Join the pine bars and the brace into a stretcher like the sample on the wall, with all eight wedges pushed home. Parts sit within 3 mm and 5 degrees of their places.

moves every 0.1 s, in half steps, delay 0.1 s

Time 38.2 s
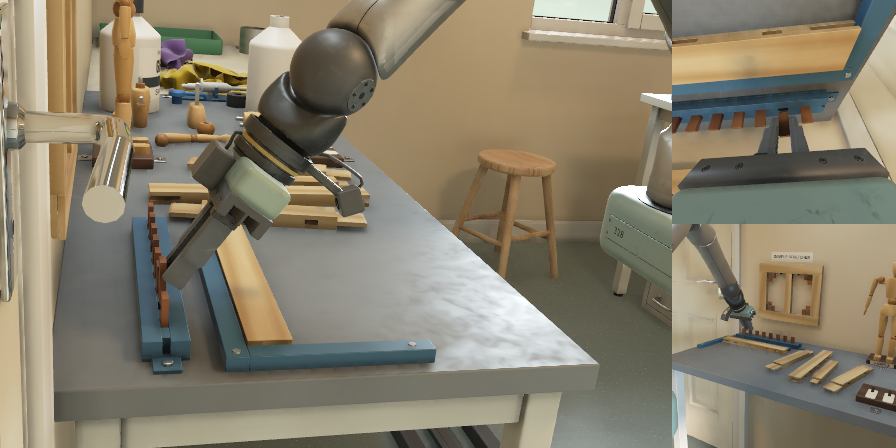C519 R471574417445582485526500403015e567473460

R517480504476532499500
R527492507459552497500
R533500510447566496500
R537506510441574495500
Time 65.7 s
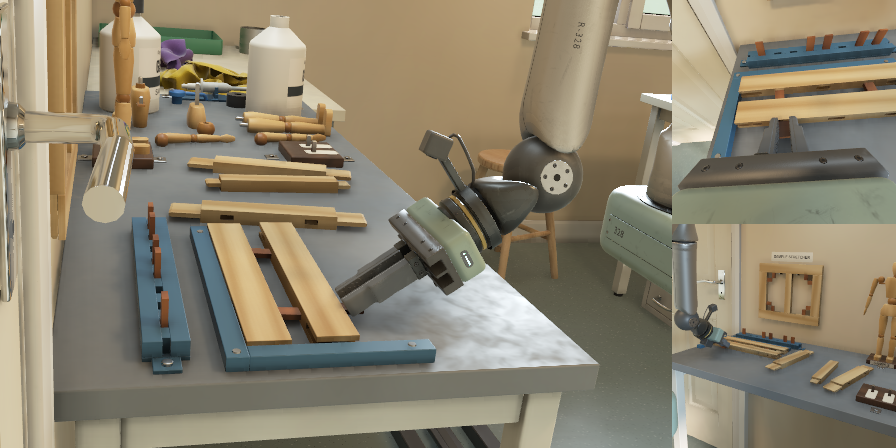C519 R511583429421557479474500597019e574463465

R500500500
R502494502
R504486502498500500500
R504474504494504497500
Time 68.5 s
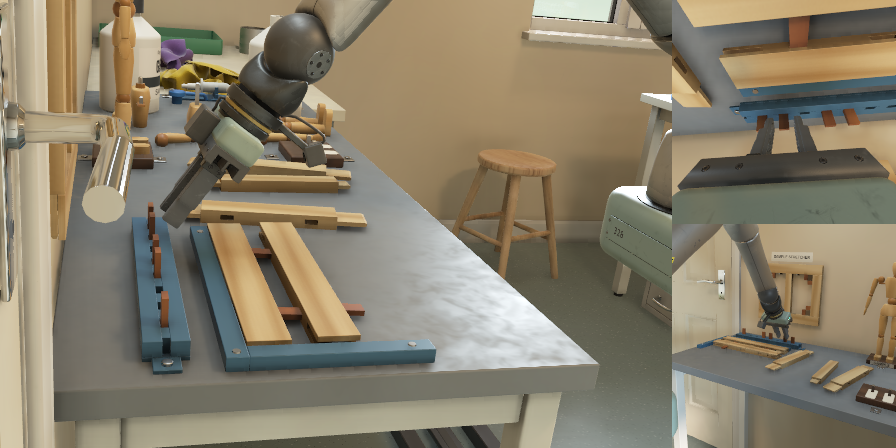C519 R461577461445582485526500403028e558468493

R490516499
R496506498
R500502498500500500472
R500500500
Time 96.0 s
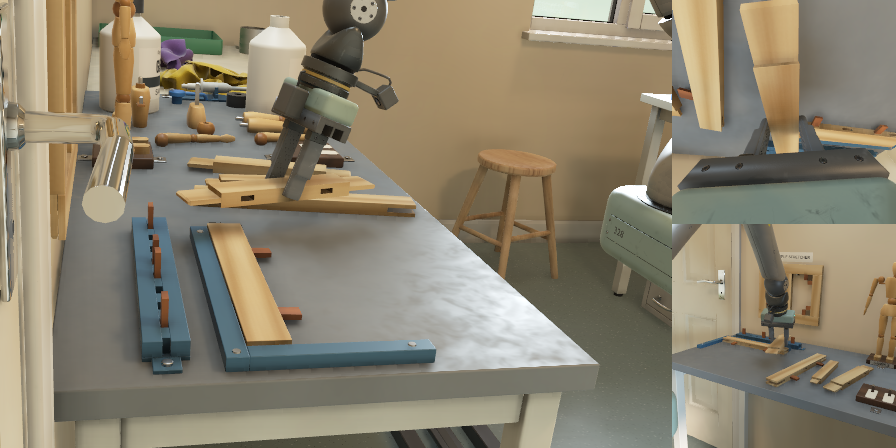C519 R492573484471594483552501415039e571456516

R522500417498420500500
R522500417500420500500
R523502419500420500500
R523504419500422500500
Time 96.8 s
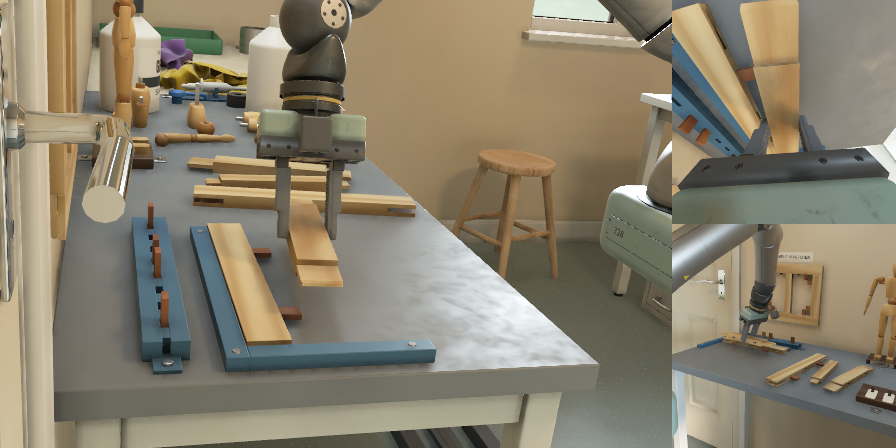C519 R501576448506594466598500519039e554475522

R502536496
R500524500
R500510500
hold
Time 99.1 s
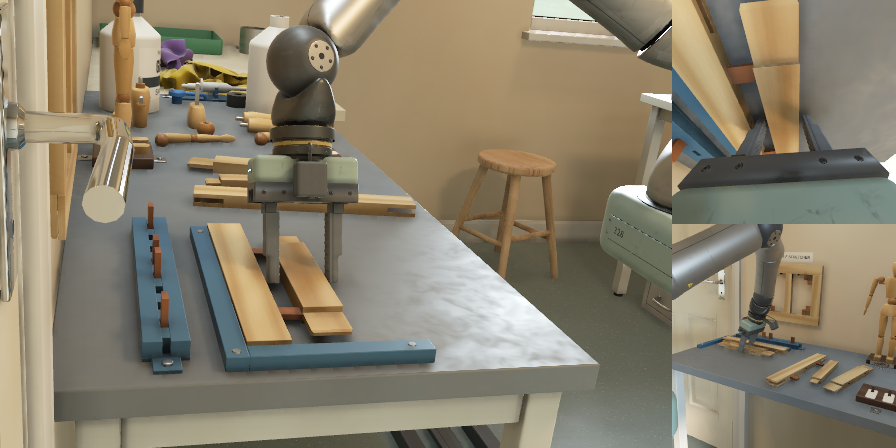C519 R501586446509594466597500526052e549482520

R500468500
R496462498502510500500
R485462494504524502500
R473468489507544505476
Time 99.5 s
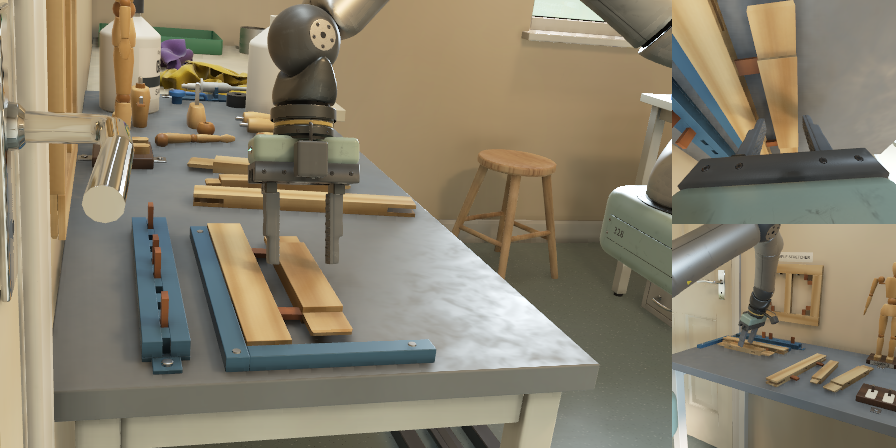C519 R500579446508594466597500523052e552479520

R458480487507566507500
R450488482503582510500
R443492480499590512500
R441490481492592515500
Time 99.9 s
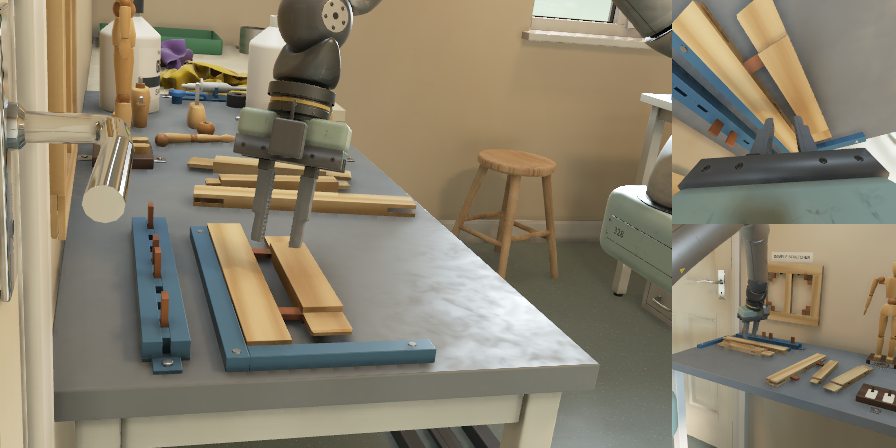C519 R492574443488595471597505476028e557469508

R441492481484592518500
R444494482480588518500
R445498480476580519500
R450506484478562517500
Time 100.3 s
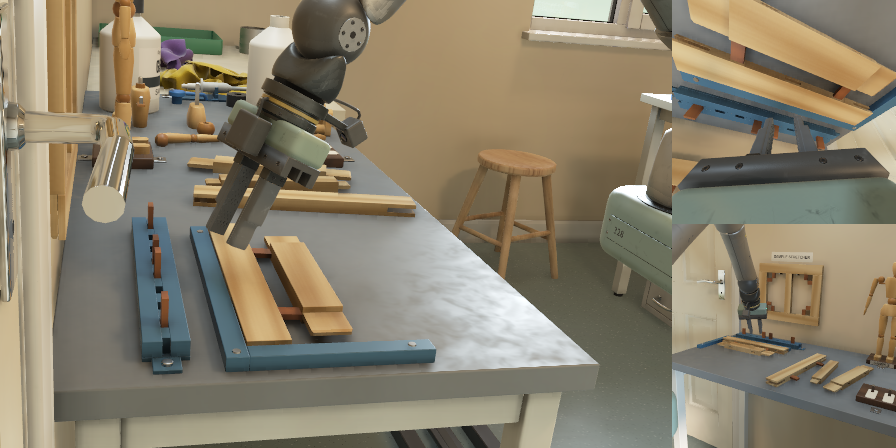C519 R479573438460589480559508419028e564464486

R458516487484542514500
R465524490491524509500
R473532493496510502500
R479528496
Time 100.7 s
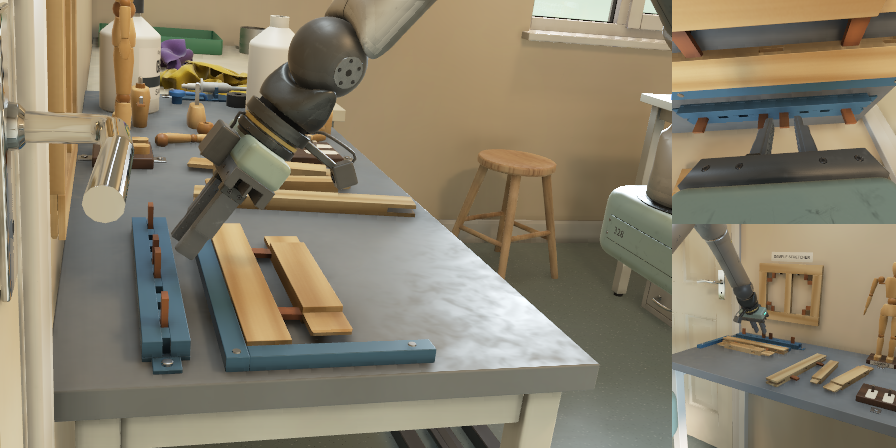C519 R470576435445582485527501404028e566468469

R488520497
R496510498
R498504500
R500502500500500500472
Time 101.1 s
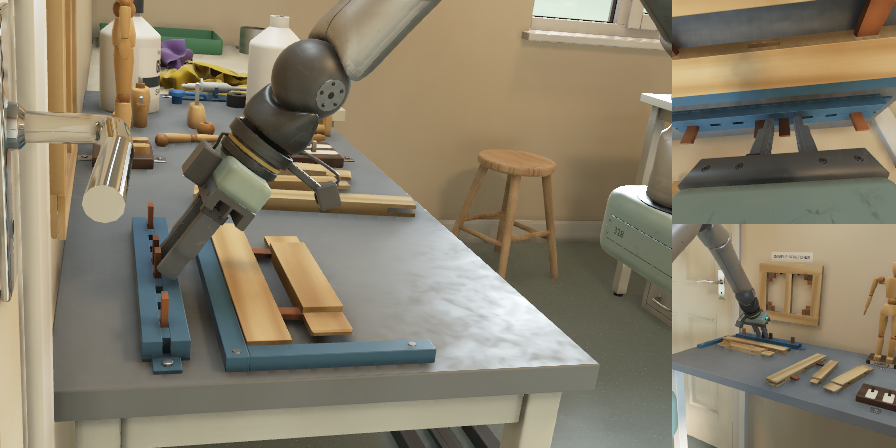C519 R466580434445582485526500403028e563473468

hold
hold
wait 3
R500494500
R500488500
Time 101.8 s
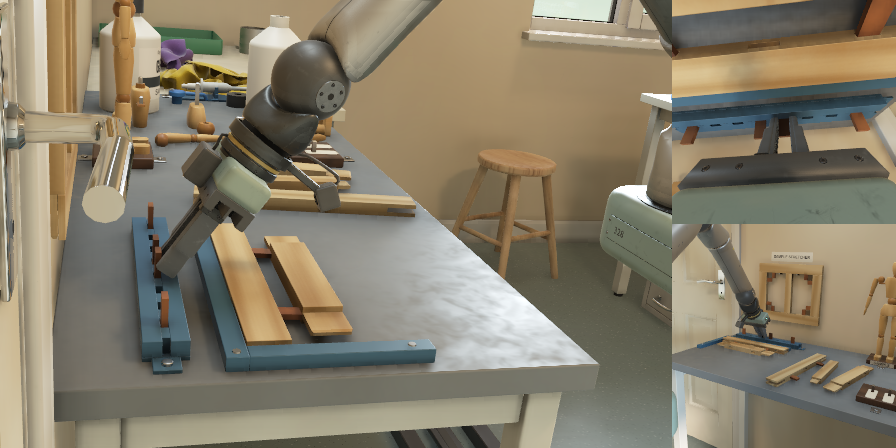C519 R466580434445582485526500403015e563473467

R500476500
R500468500
R504464502496506500500
R512468501488516499500
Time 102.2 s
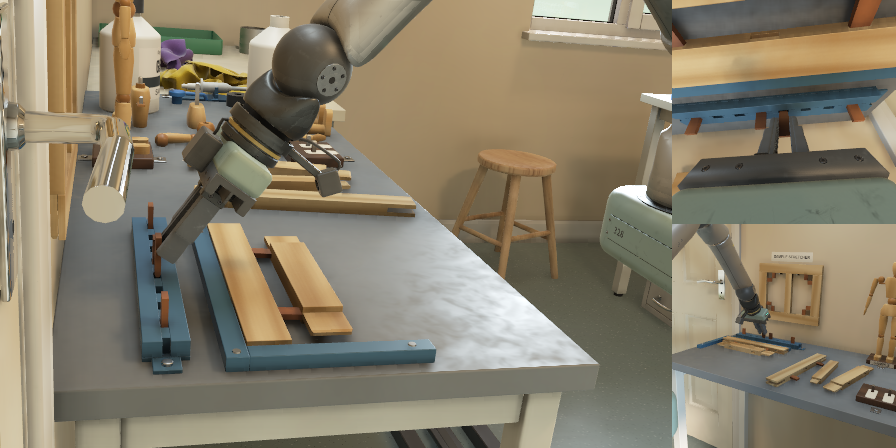C519 R466577434445582485526500403015e564470469

R526478501474534499500
R540492501461552496500
R552502500449566496500
R559506503439576495500
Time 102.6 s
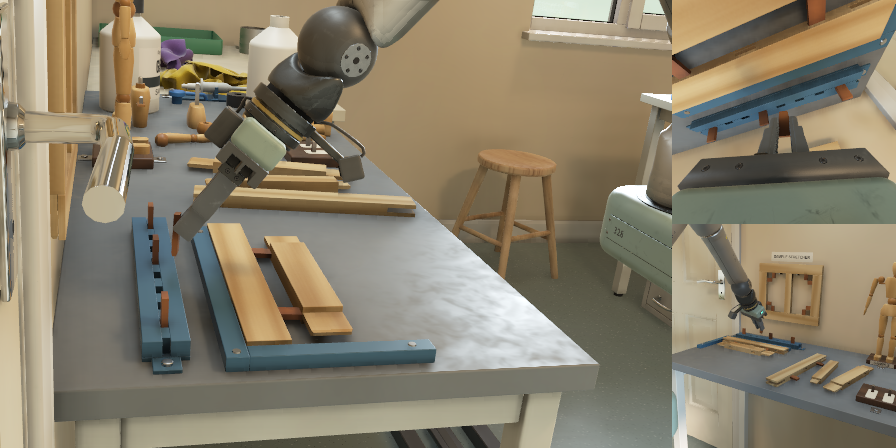C519 R472571435442580484501481402015e571465467

R561508505435578496500
R561508503433576494500
R561510503431574492500
R561510505429572492500e507482527
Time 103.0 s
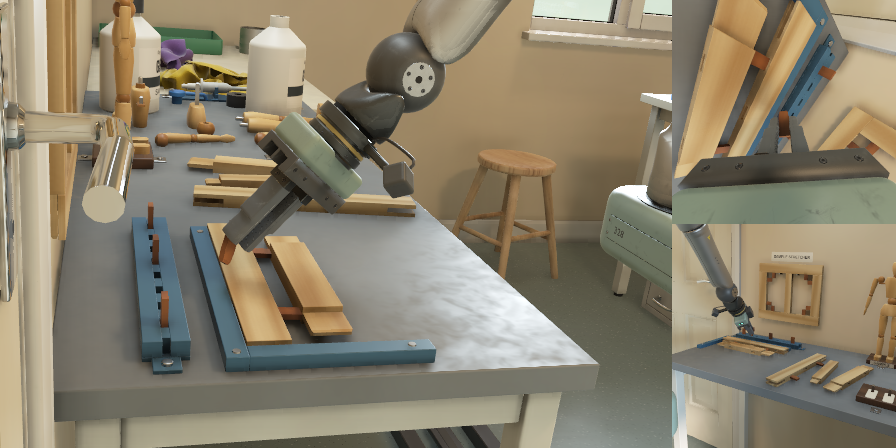C519 R485572435435574482449441437015e579460464

R561510503429570492500e500484532
R561510501427570493500
R561510503424568491500
R563510503424566491500
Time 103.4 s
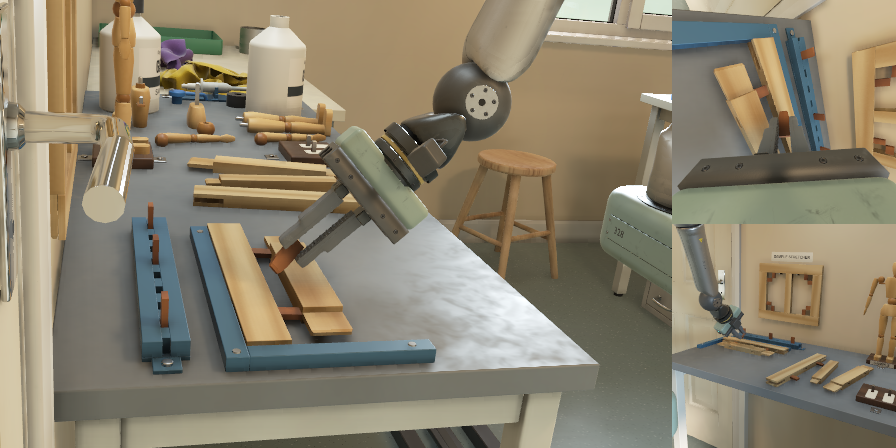C519 R497574436430568481430428501015e579456471

R561510503422564491500
R559512501420560491500
R549516502426556491500
R534522500435548492500
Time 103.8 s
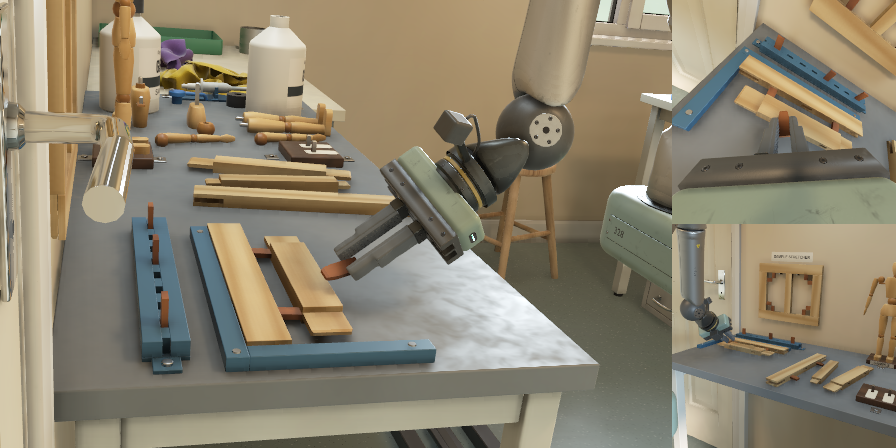C519 R513577436423560479449461577015e574457478

R514528496451534492500e462532502
R498528496469522494500
R492520497483512496500
R494512499494504499500
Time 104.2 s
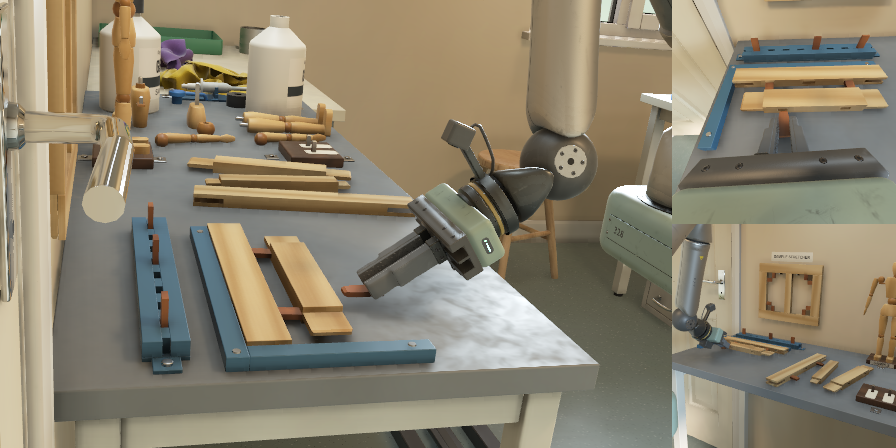C519 R517582436421557479472497596015e566464480

hold
R498500498
hold
hold
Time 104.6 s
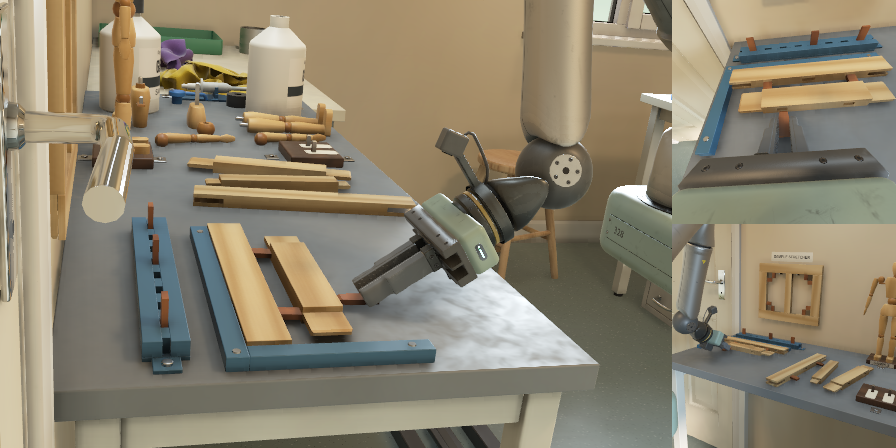C519 R516583436421557479474500597015e564465480

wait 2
R496500498
R492500497
R489500495
R485500496
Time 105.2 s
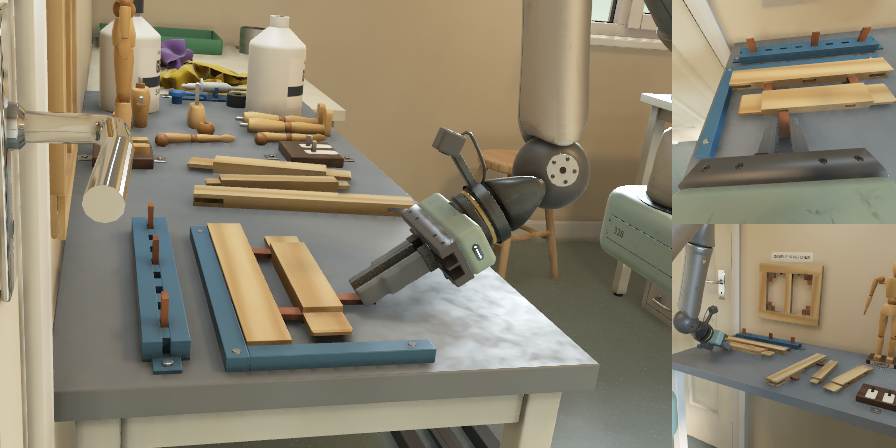C519 R515583435420557479474500597015e564465480

R481500494
R481500494
R485500496
R490500499
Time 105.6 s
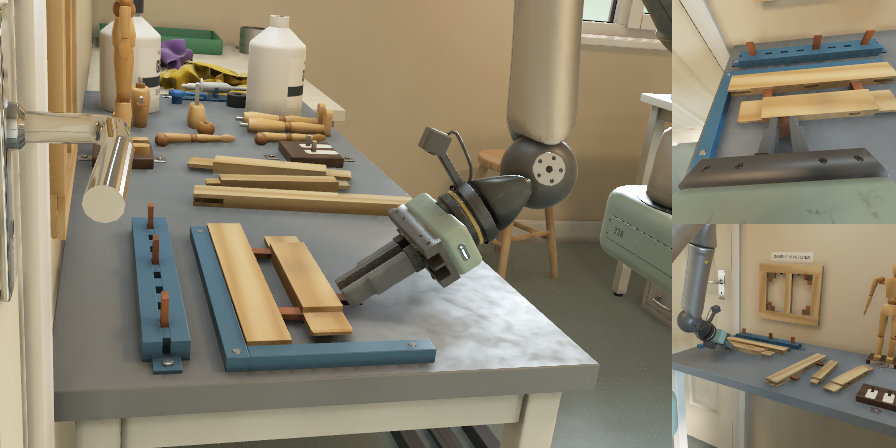C519 R511583434421557479474500597015e563466480

hold
hold
R496500498500502500510
R496500498500502500509
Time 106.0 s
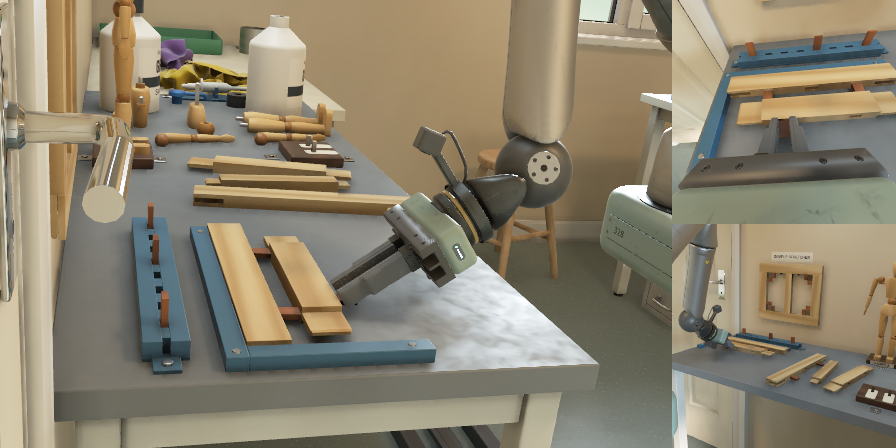C519 R510583434421557479474500596015e563466480

hold
hold
R500496502
R502490502
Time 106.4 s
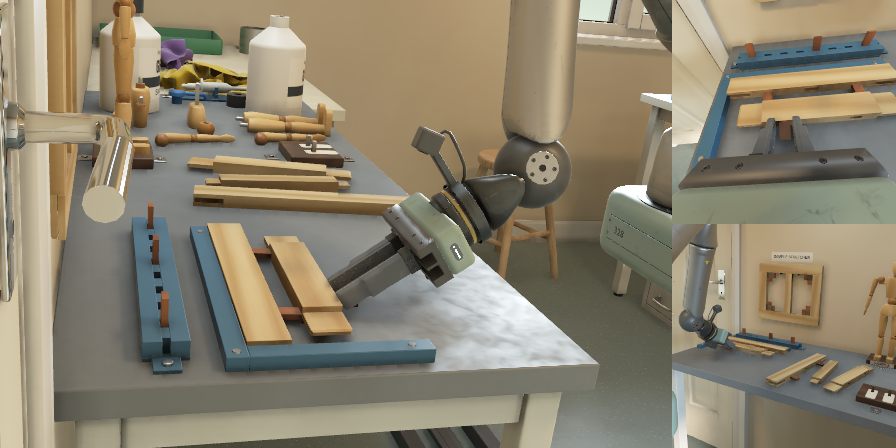C519 R510583434421557479475500597024e563466480

R504480502502498502500
R504472504508494501500
R498468504520484502500
R485474508541470505500
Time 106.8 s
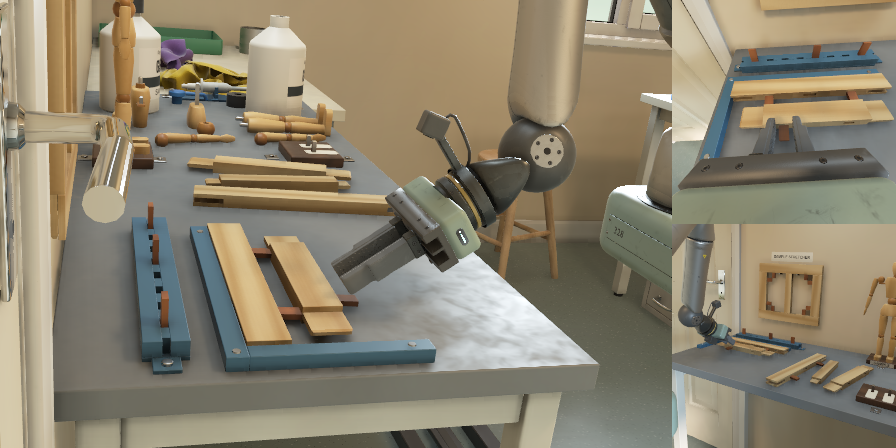C519 R510578435421558479471495596024e567462481

R471484509557458507504
R461490509569446508500
R455494509578438509500
R453494512580436511500
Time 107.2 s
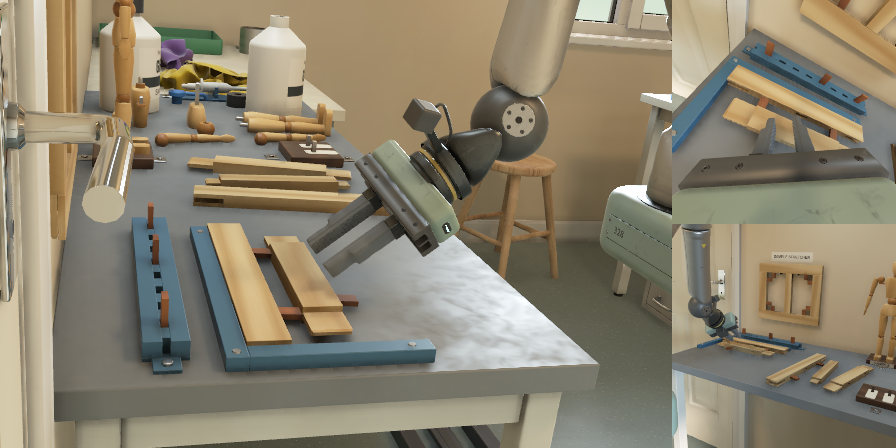C519 R503575437425563479443454567024e573457479

R453494512576434509500
R453494512573432507500e516502466
R453496512574430509500e514508462
R455496509574430509500e506510469
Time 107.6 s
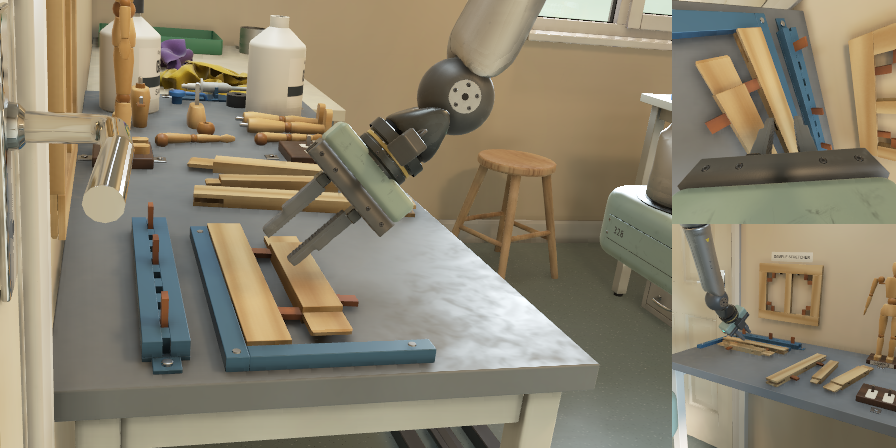C519 R494574439430569480429430506028e577457473

R453494512571428508500e497512478
R453494512569426506500
R453496512567426506500
R453496512565424506500
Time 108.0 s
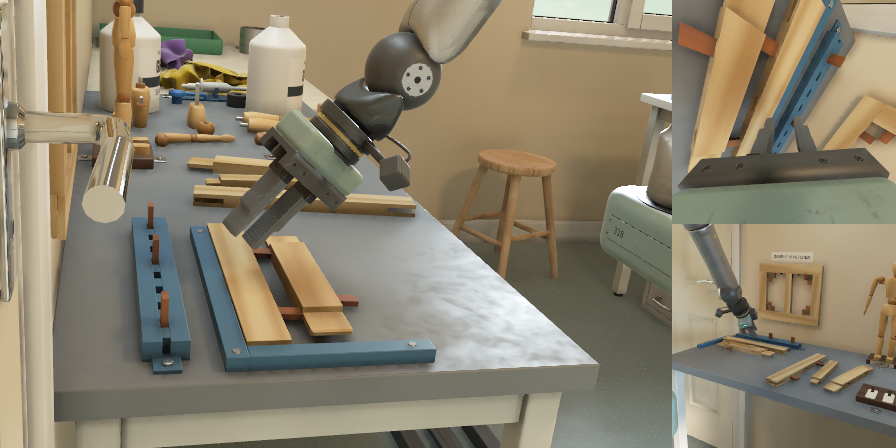C519 R483573442437576483457447427028e577459468

R453498510561424507500
R455498509557428505500
R459506507547438505500
R462516502532454502500
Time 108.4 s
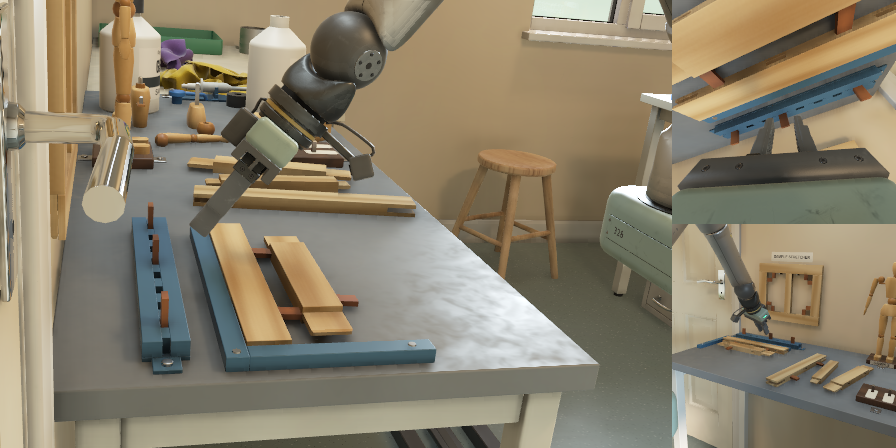C519 R472572444443581485509488401028e570463473

R466526498518474502500
R473530495508490501500
R481528494
R486520498
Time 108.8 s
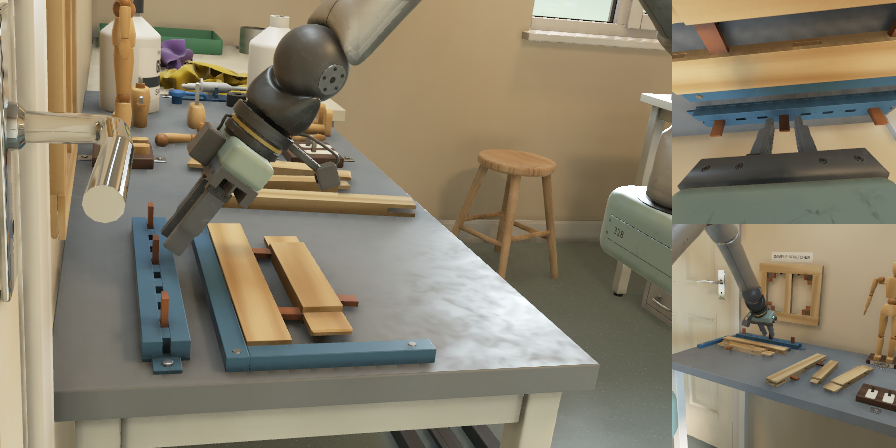C519 R466578443445582486526501403028e562469476

R492510499
hold
R500500500498500500472
hold
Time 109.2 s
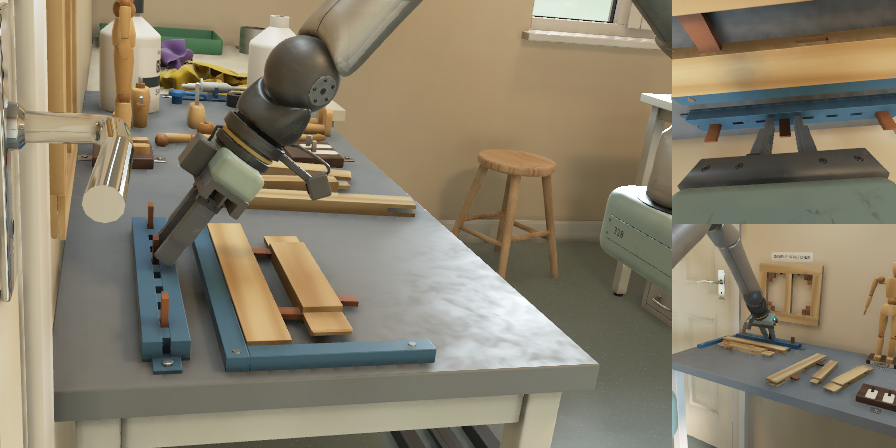C519 R464580443445582485526500403028e560472476

R500500500500500500500
hold
hold
hold
R500494500
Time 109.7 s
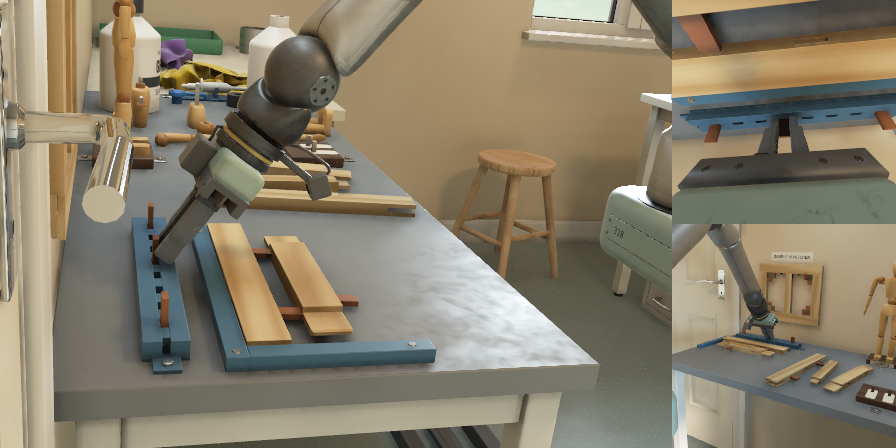C519 R464580443445582485526500403015e560472476

R500488500
R500476500
R502468500
R506466501496506500500
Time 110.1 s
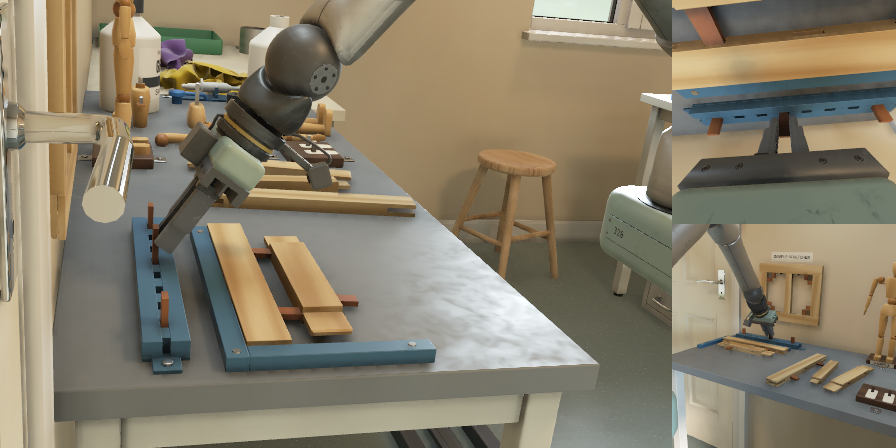C519 R464577443445582485526500403015e560470477

R511470505488516499500
R523480509473534497500
R536490514459552497500
R547500519449568496500
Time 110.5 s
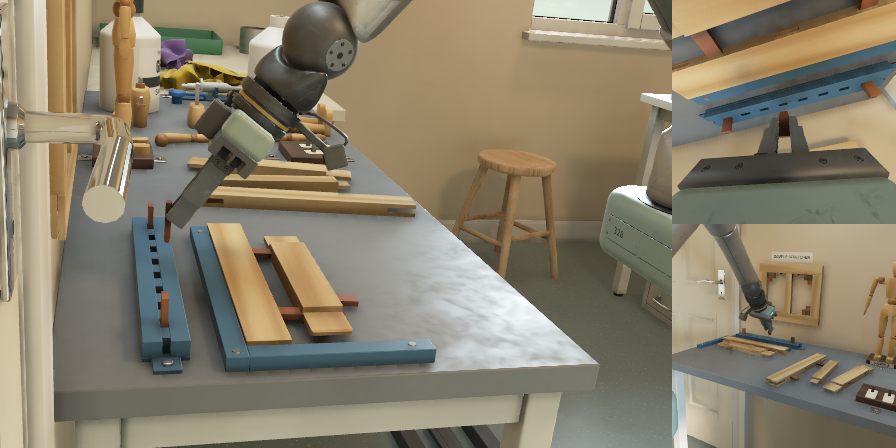C519 R468571445443580484507485401015e565465478

R553506522441576495500
R555508524435576494500
R555510524433576494500
R555510524433574494500
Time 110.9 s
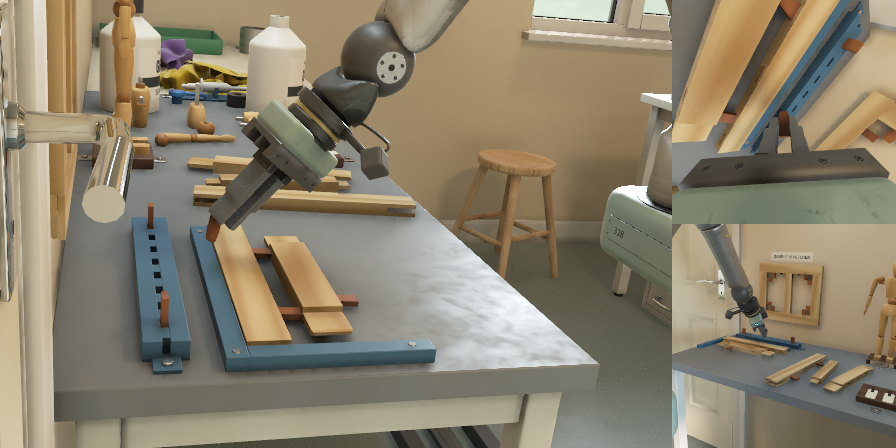C519 R480572450436575482455445430015e573459475

R557510522431572492500
R555510524427572493500e496488555
R555510524427570493500e492492555
R557510522424568491500e487498560
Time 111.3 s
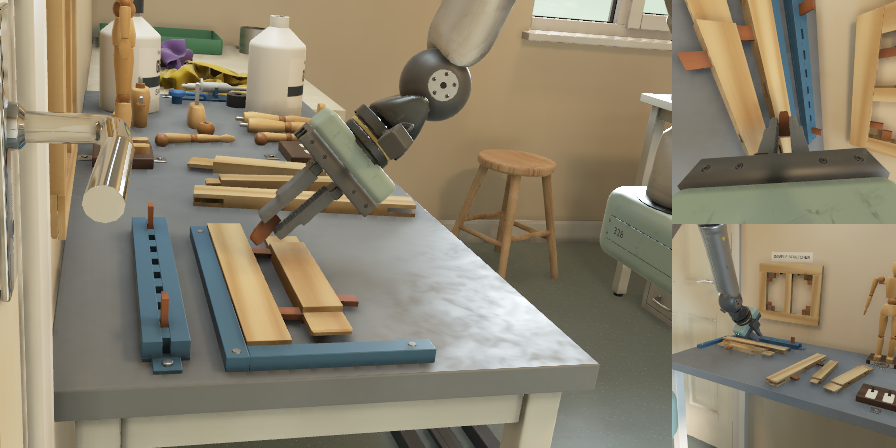C519 R492574455429568481430428501015e574456484

R555508522422566491500e483502562
R555510522420564491500e479510561
R553512522422560491500
R544518517426556491500
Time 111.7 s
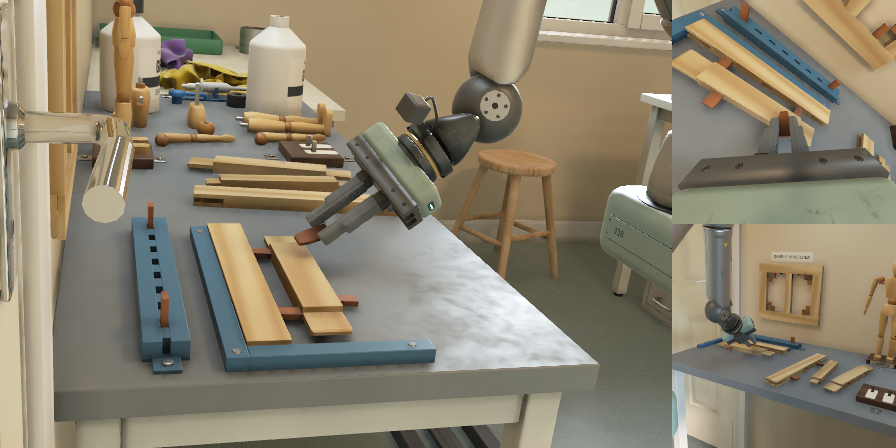C519 R503576459424562480442450564015e570456498

R530522513435548492500
R511528507451534494500
R498528500469522494500
R492520497483512496500
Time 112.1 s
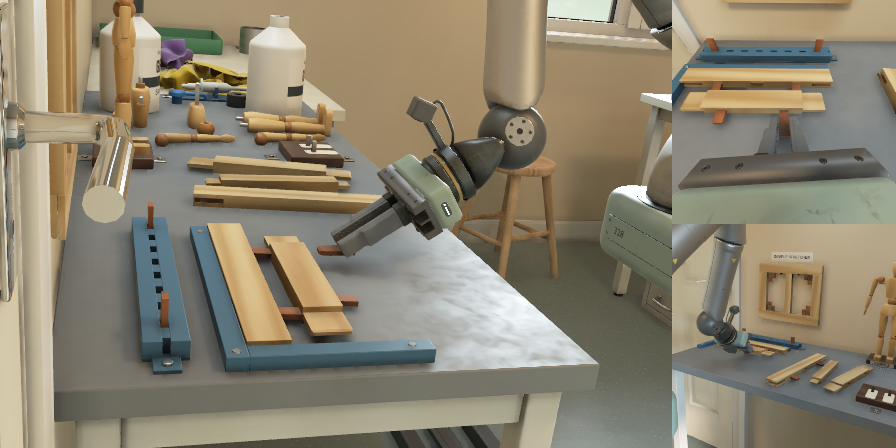C519 R510581462421557479469492595015e562464509

R492510499
hold
hold
hold
R500500498
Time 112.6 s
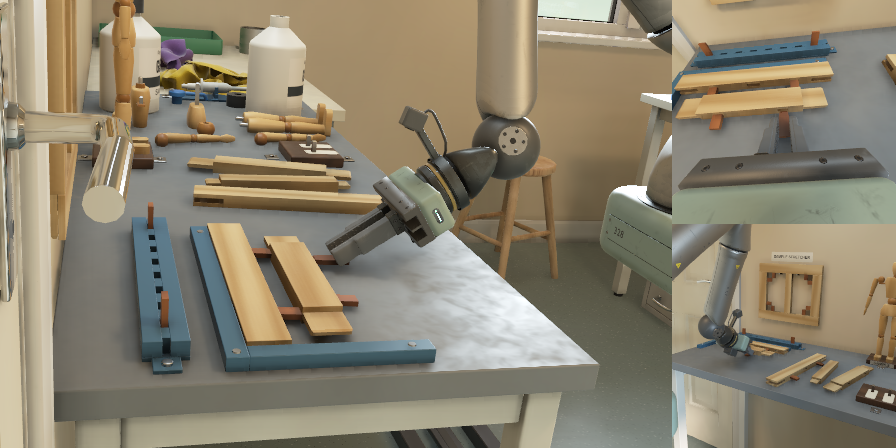C519 R509583462420557479474500597015e559467510

R496500498
R490500497
R485500496
R481500494
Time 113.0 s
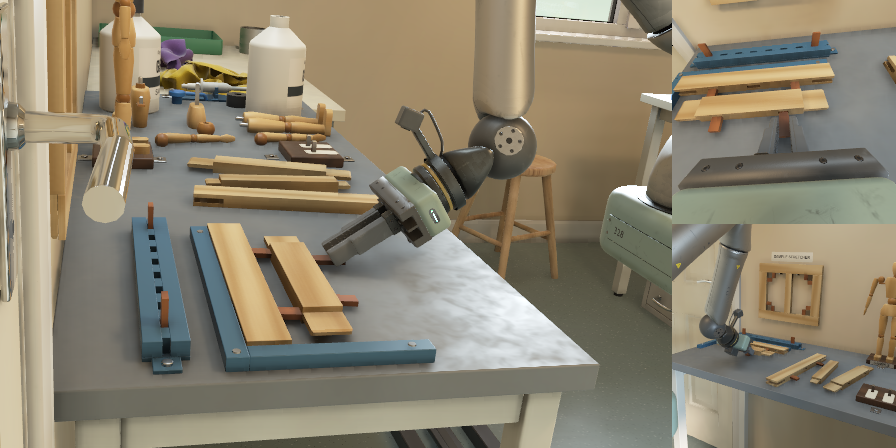C519 R507583461421557479474500597015e559467510

R479500494
R483500496
R488500497
R494500499
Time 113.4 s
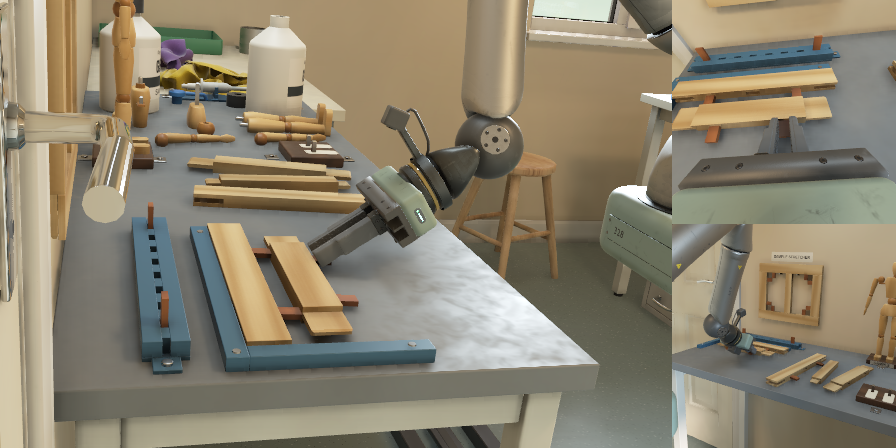C519 R503583460421557479474500597015e558468510

hold
hold
R496500498500500500510
R496500498500500500509
hold
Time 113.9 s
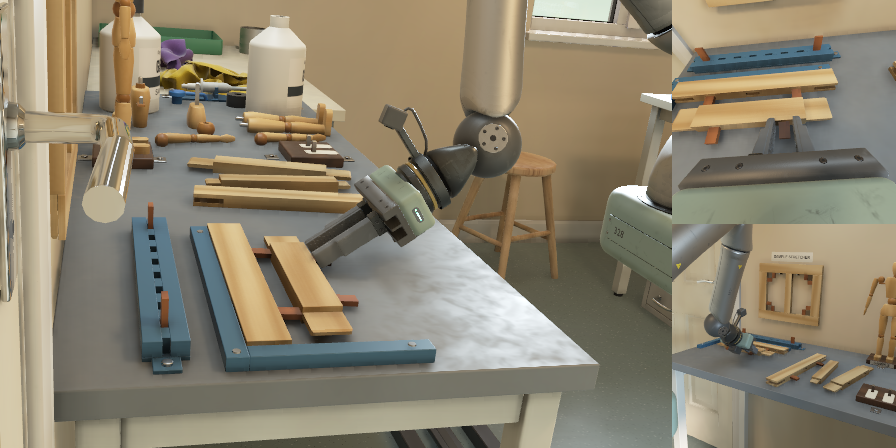C519 R503583460421557479474500597025e558468510

hold
R500498500
R502490502
R506480501502498500500
R510470501507494495500
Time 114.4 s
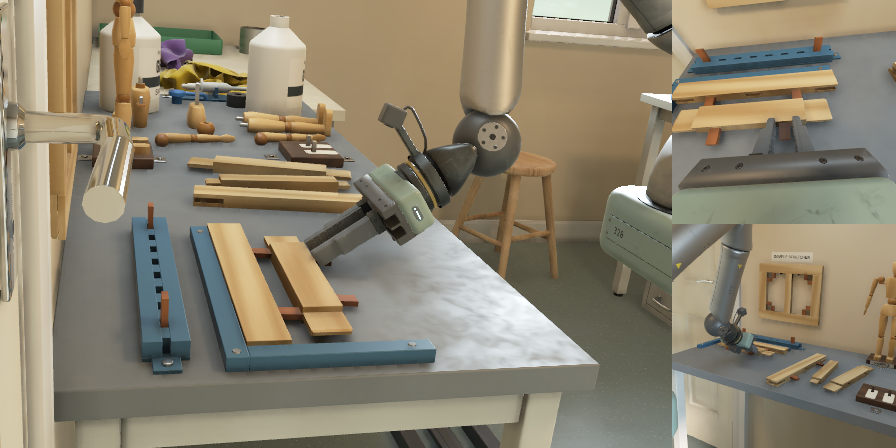C519 R503582460421557479474500597024e559467510

R505468495519480488500
R499472490534462480500
R494482485545444473532
R491488479549426468500
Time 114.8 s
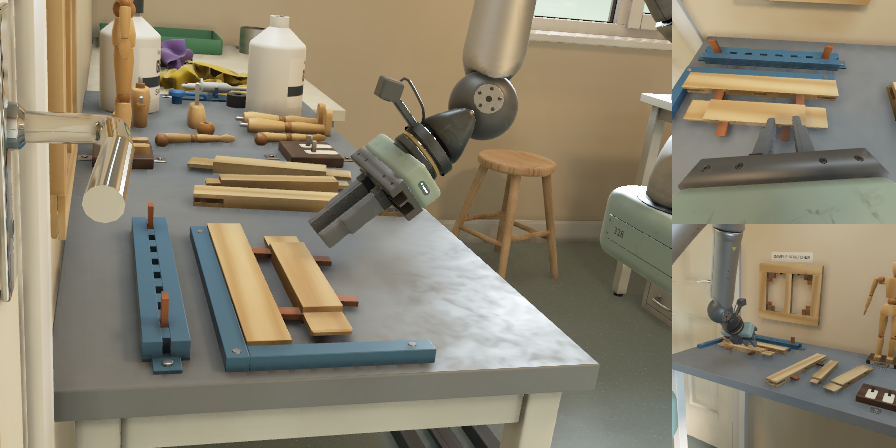C519 R504577459427565477463492593024e569457507

R489492477544414467500
R489494479536408466500
R492496481528406466500
R492498483517406470500e437552534
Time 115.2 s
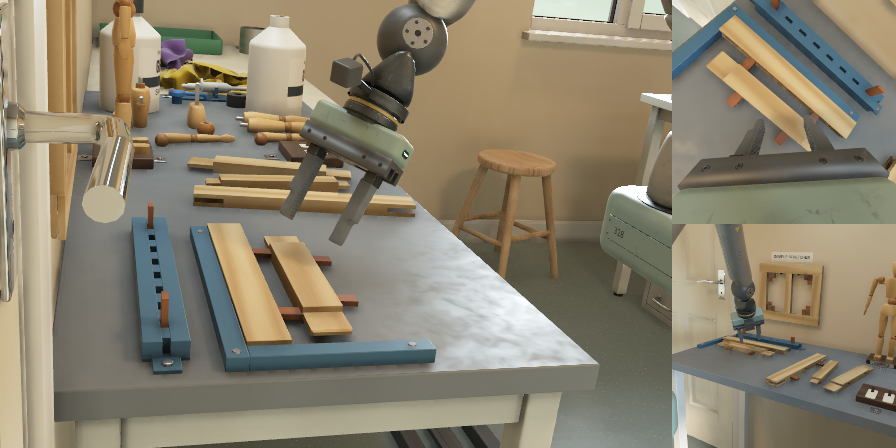C519 R502574454467589469411481542056e574453500

R494506481505418475500
R496518482500438480500
R502524480496460486500
R502524486497482494500
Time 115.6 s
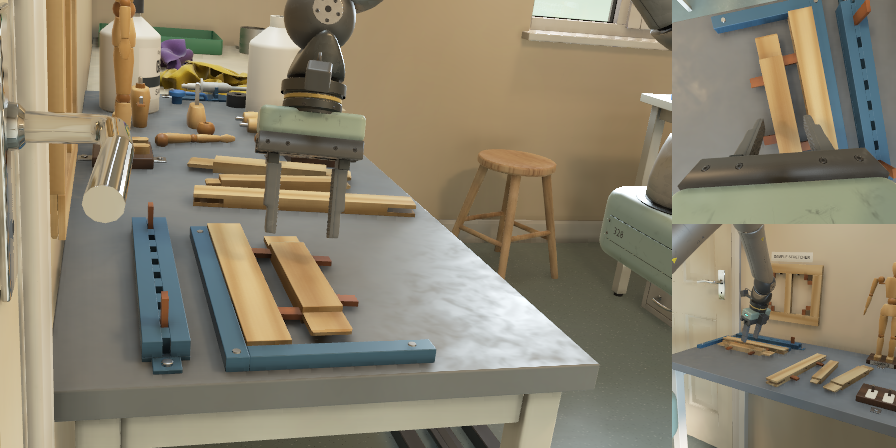C519 R500574451501594467401496486056e560466505

R501516494
hold
R502502500
hold
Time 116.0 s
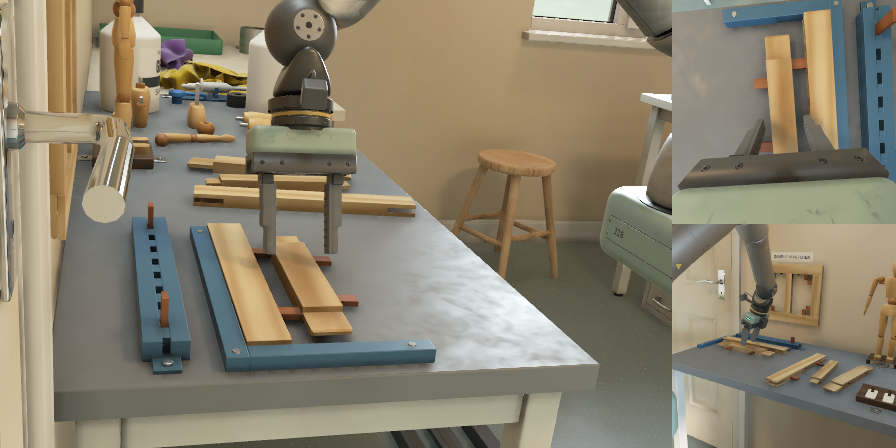C519 R500579448509594467404500473056e557469505

hold
R500506498500500500497
R502514496500500500496
R503522492500500500497
